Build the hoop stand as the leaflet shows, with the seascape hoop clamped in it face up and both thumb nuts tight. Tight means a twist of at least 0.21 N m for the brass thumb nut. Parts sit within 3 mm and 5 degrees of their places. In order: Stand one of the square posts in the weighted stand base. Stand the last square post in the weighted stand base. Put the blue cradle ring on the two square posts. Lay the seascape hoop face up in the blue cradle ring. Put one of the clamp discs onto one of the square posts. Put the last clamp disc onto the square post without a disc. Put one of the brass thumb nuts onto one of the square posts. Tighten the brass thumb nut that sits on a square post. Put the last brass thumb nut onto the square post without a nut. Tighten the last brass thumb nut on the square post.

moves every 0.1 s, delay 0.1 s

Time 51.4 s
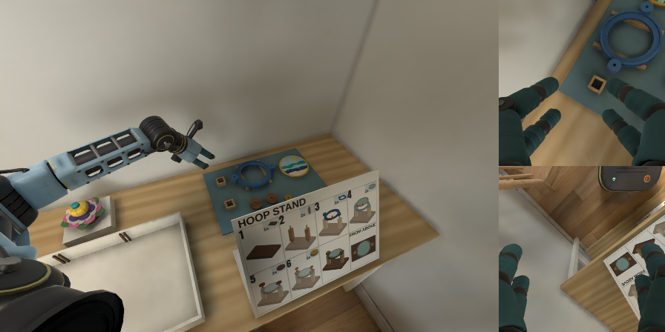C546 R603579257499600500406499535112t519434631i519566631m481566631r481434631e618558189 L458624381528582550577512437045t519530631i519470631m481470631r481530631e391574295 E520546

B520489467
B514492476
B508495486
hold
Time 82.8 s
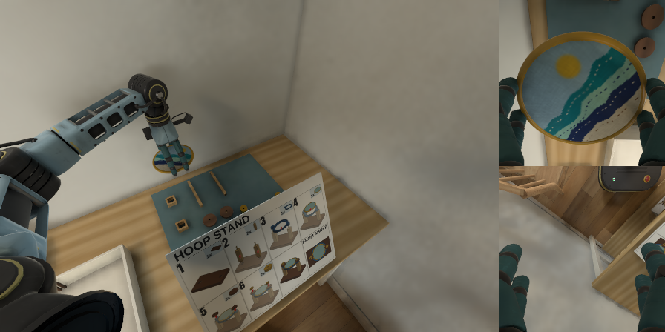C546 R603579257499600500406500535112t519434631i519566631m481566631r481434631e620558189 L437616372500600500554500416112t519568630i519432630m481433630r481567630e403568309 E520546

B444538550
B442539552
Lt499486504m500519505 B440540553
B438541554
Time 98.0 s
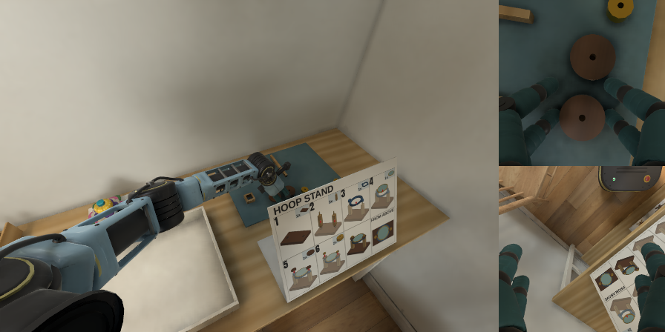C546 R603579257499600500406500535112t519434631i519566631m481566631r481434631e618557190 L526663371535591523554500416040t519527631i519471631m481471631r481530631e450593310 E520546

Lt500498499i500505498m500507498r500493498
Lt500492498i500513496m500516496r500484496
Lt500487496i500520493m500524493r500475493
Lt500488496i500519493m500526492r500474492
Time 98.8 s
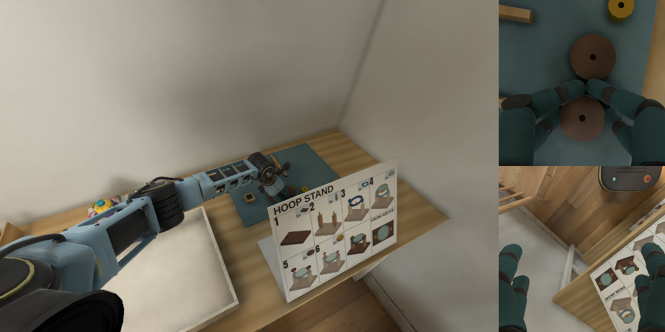C546 R603579257499600500406500535112t519434631i519566631m481566631r481434631e618557190 L526663371535591523554500416005t519514628i519493626m481472631r481528631e450593310 E520546

Lm500509499r500490499
Lm500510498
Li500499500m500512498r500489498
L499495500m500513497r500488498
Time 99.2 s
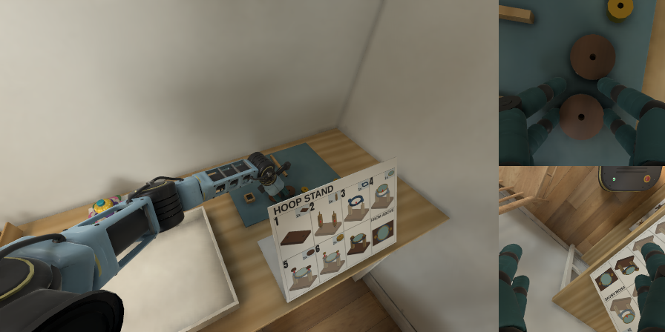C546 R603579257499600500406500535112t519434631i519566631m481566631r481434631e618557190 L526663371535591523554500416029t519523631i519477631m481471632r481528632e450593311 E520546

L499484500m500514497r500487497
L499475500r500486497
L498471499m500515496r500485496
L499476498m500516496r500484496
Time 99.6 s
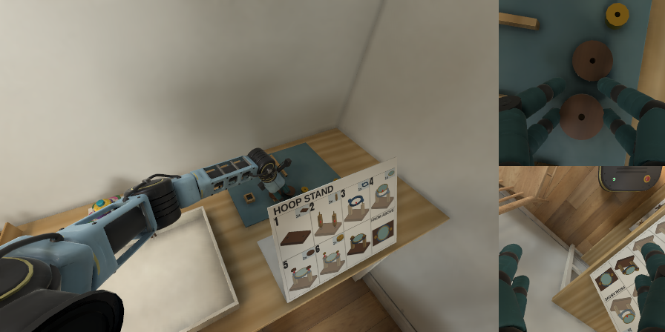C546 R603579257499600500406500535112t519434631i519566631m481566631r481434631e618557190 L526658371535591523554501416029t519523631i519477631m481472632r481528632e448592311 E520546

L499485499m500517495r500483496
Lm500518495r500483495
Lm500519495r500482495
Lm500520494r500481494
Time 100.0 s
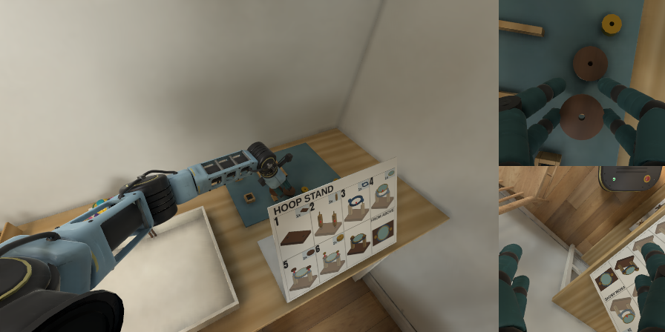C546 R603579257499600500406500535112t519434631i519566631m481566631r481434631e618557190 L526654371535591523554501416029t519523631i519477631m481472632r481528632e446591313 E520546

Lr500480494
Lm500521493r500479494
L498499499m500522493r500479493
L492496499499496500500m500523493r500478493
L481491500498489501500m500524492r500477493
L465483501497478502500r500476492
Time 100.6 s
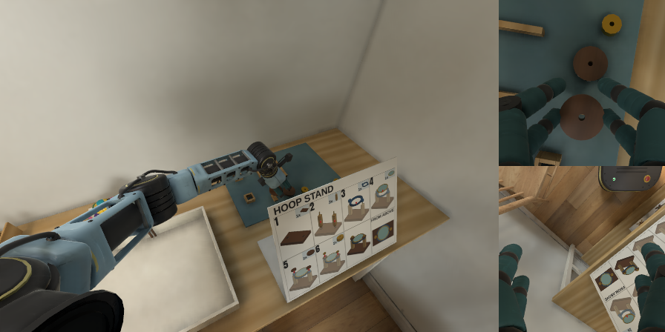C546 R603579257499600500406500535112t519434631i519566631m481566631r481434631e618557190 L526653371535591523554500416029t519523631i519477631m481472632r481528632e445591312 E520546

L449475502496467503500m500525491r500475492e466498499
L438470503496460503500m500526491
L432467504496455503500m500527491r500474491
L430466504496454502500m500527490r500473490
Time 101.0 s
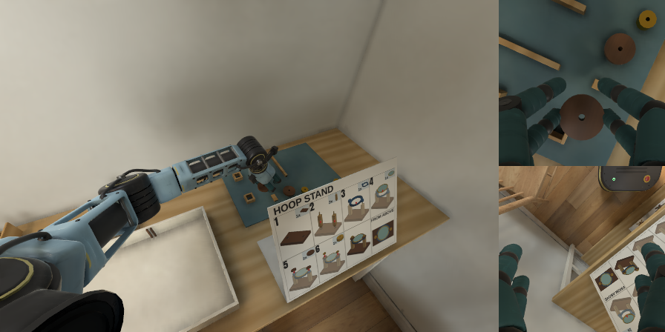C546 R603579257499600500406499535112t519434631i519566631m481566631r481434631e618558190 L512647372524593529578499437030t519523631i519477631m481473632r481528632e435590312 E520546

L429466505497453502500m500528490r500472490
L429466505498453502500
L429466504498453502500m500529489r500471489
L429466504499453502500m500530489r500470489
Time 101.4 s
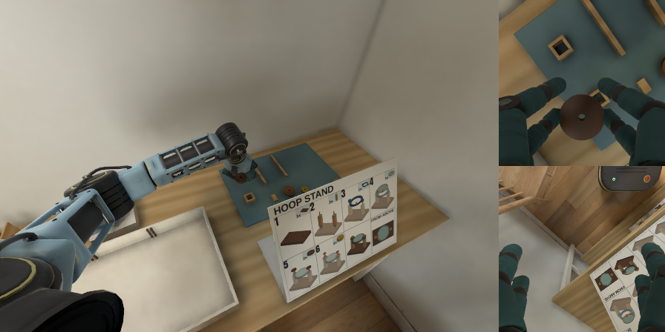C546 R603579257499600500406499535112t519434631i519566631m481566631r481434631e618558190 L489636374506594534599499484030t519523631i519477631m481473632r481527632e422587311 E520546

L429466504500452502500m500531488r500470488
L429466504501452502500r500469488
L429466505502452503500m500532487r500468487
L431467504503454503500m500533487
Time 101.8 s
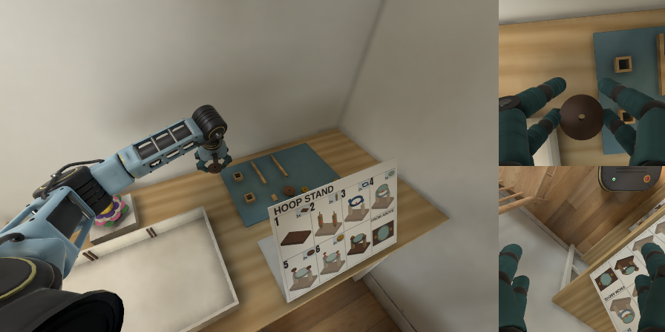C546 R603579257499600500406499535112t519434631i519566631m481566631r481434631e618557190 L468626376490594533595500530030t519523631i519477631m481473632r481527632e414582310 E520546

L433468504504456504500m500533486r500467487
L442472503504461504500m500534486r500467486e489482501
L454477503503469504500m500535485r500466486e491480502
L469484501502479503500r500465485e494483503
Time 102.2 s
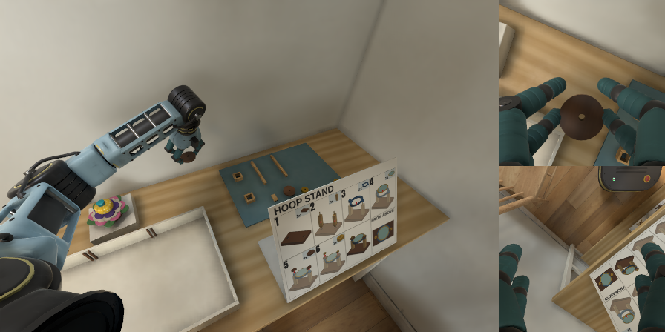C546 R604579257499600500406500535112t519434631i519566631m481566631r481434631e618557190 L446616377472592526568500573030t519523631i519477631m481473632r481527632e408577309 E520546

L483491500m500536484
L492496499r500464484
Lm500537484
Lm500538483r500463483
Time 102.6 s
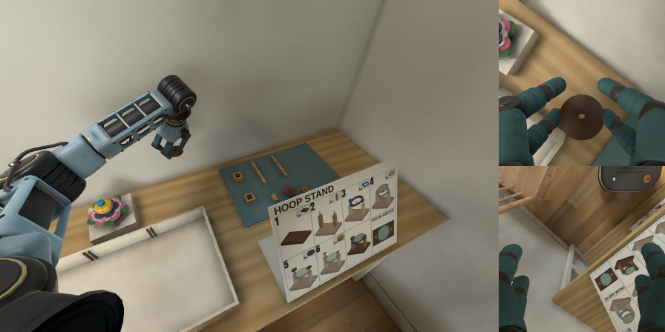C546 R604579257499600500406500535112t519434631i519566631m481566631r481434631e618557190 L436611378464591521550500587030t519523631i519477631m481473632r481527632e406573309 E520546

Lr500462483
Lm500539482r500462482
Lr500461482 B496502506
Lm500540481 B489505516
Lr500460481 B481509528
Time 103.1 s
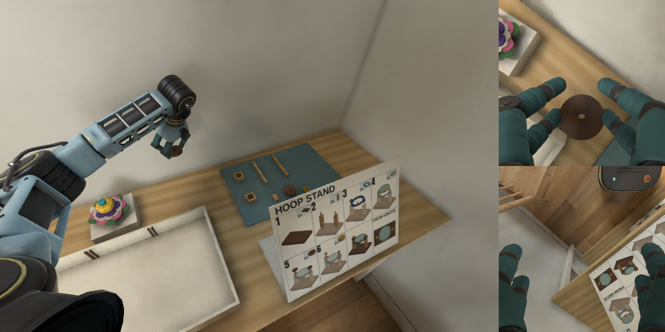C546 R603579257499600499406499535112t519434631i519566631m481566631r481434631e618557189 L435611378463591520550500587030t519523631i519477631m481473632r481527632e406573310 E520546

Lm500541481 B474513540
B466516550
Lr500459480 B460519559
B455521566
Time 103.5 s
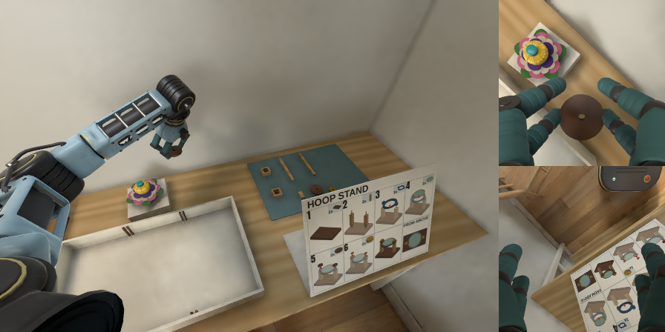C546 R603579257499600500406500535112t519434631i519566631m481566631r481434631e619558188 L435611378463591521549500587030t519523631i519477631m481473632r481527632e409573312 E520546

B451522573
B448523577
B446523580
B445524580
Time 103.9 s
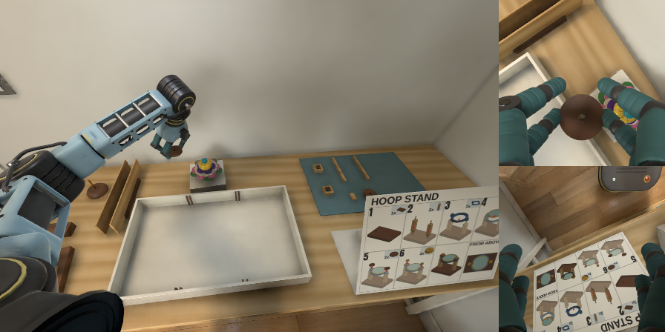C546 R603578257499600499406500535112t519434631i519566631m481566631r481434631e620558188 L436611378464591521550500587030t519523631i519477631m481473632r481527632e411573313 E520546

B446523579
B449523576
B452521571
B457520564
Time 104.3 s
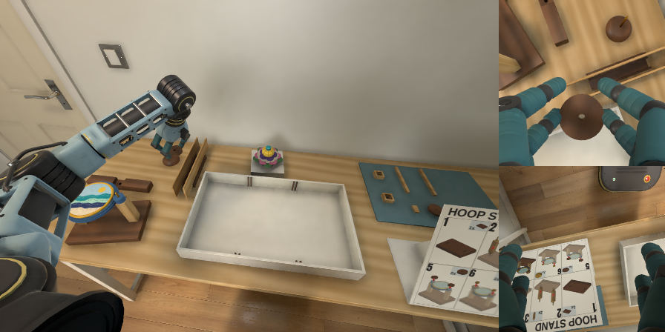C546 R604578257500600500406500535112t519434631i519566631m481566631r481434631e619557190 L436611378464591521550500587030t519523631i519477631m481473632r481527632e407573309 E520546

B462517556
B469515547
B476512536
B484508525
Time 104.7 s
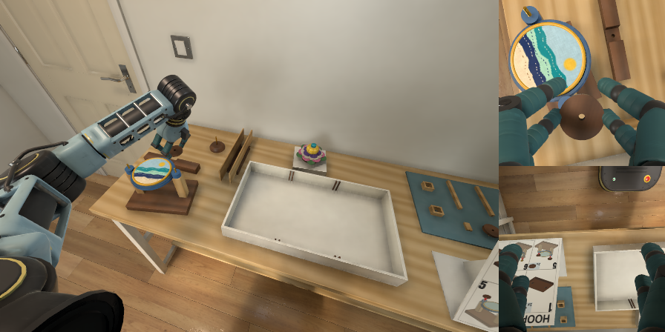C546 R604578258500600500406500535112t519434631i519566631m481566631r481434631e620557190 L436611379464591521550500587030t519523631i519477631m481473632r481527632e410573312 E520546

B491504513
hold
hold
hold
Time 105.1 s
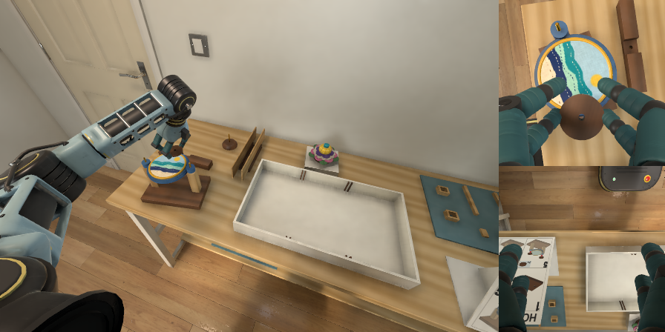C546 R604578257500600500406500535112t519434631i519566631m481566631r481434631e619557191 L436611379464591521550500587030t519523631i519477631m481473632r481527632e407573310 E520546

hold
hold
hold
hold
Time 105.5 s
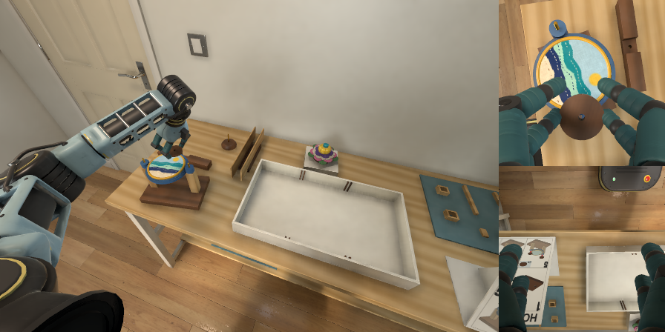C546 R604578257500600500406500535112t519434631i519566631m481566631r481434631e619557190 L436611378464591521550500587030t519523631i519477631m481473632r481527632e406573309 E520546

hold
hold
hold
hold
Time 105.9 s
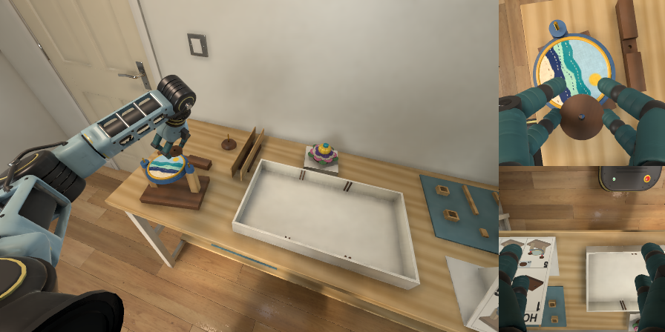C546 R603579257499600500406500535112t519434631i519566631m481566631r481434631e618557190 L436611378464591521550500587030t519523631i519477631m481473632r481527632e406573309 E520546

L490502499
L480505501
L464509502
L453511503
L449512503
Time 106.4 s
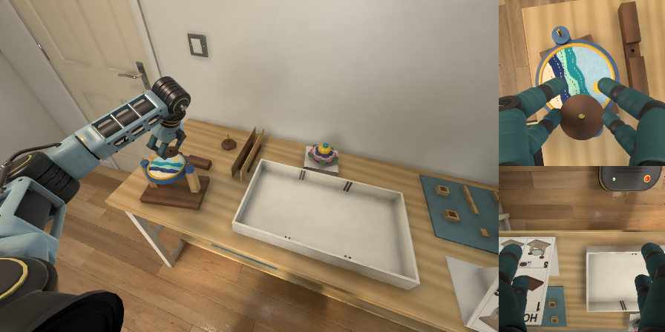C546 R603579257499600500406500535112t519434631i519566631m481566631r481434631e618557190 L432612379464591521549500587030t519523631i519477631m481473632r481527632e403572308 E520546

L451511502
L460509502
L471506501
L483504500
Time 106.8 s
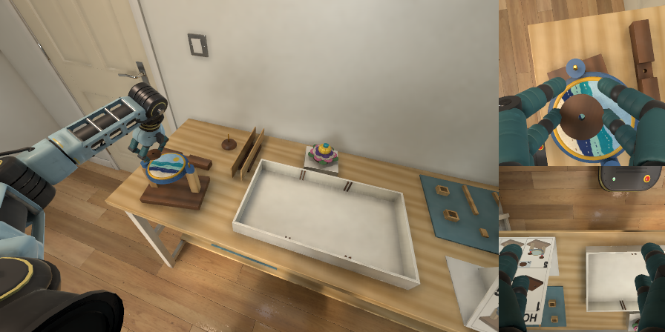C546 R604578257499600500406500535112t519434631i519566631m481566631r481434631e619557190 L417616380464591520549500587030t519523631i519477631m481473632r481527632e397570302 E520546

hold
hold
L499499499
hold
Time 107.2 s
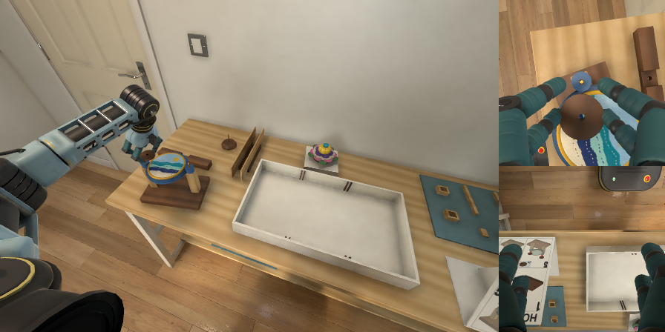C546 R604579257499600500406500535112t519434631i519566631m481566631r481434631e619557190 L411617381464591521550500587030t519523631i519477631m481473632r481527632e395570301 E520546

hold
L489503505
L479506510
L474511512
L477513510
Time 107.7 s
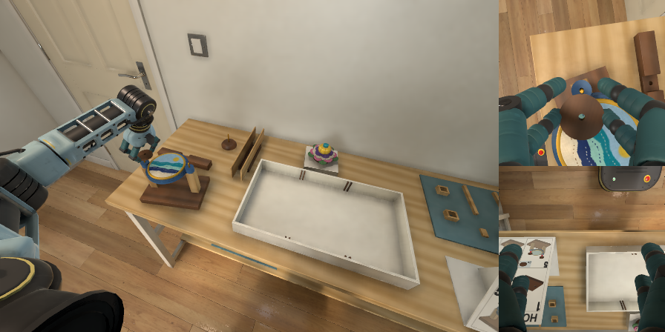C546 R604579257499600500406500535112t519434631i519566631m481566631r481434631e618557190 L407619383464591520549500587030t519523631i519477631m481473632r481527632e395570301 E520546

L485510506
hold
hold
hold
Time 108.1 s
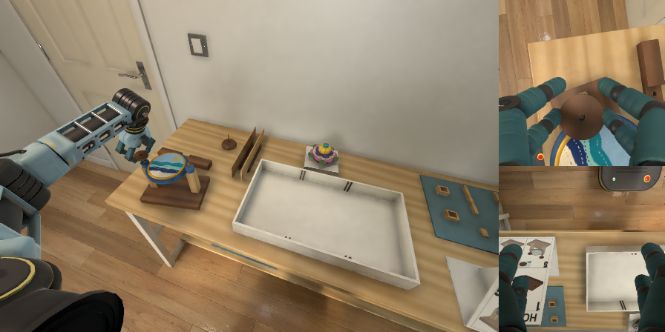C546 R604578257499600500406500535112t519434631i519566631m481566631r481434631e619557190 L402622385464591520549500587030t519523631i519477631m481473632r481527632e396570302 E520546

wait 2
L500500499
L500501499
L500503499
L500504499
L500505499
